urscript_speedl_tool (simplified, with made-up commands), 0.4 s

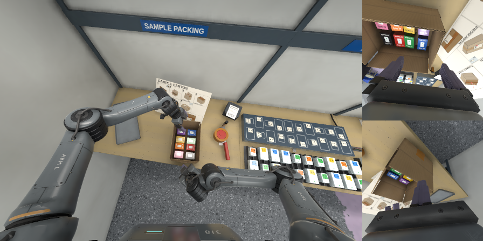R 19 733 21, -21 89 41, -68 16 -71, 0. L 22 726 292, 40 91 -6, 16 -1 99, 94. Base. Head 0 67. Camera 1765, 0 92 39, 100 0 0

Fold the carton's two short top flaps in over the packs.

right: speedl(in_tool([0.035, 0.031, 0.120, 0.00, 0.01, 0.03]), a=5)
right: rq_move(255)
left: speedl(in_tool([0.041, 0.021, 0.108, -0.01, -0.04, -0.12]), a=5)
left: rq_move(0)
set_base([0.000, 0.000, 0.000])
set_head([0.00, 0.00])
